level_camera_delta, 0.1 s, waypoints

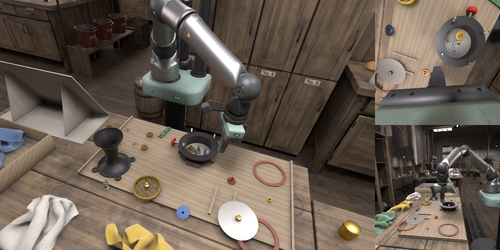R 142 498 513, -13 99 -1, -7 0 100, 0. Camera 610, 4 62 78, 100 -6 0

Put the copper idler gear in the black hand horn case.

R504496494500504502501
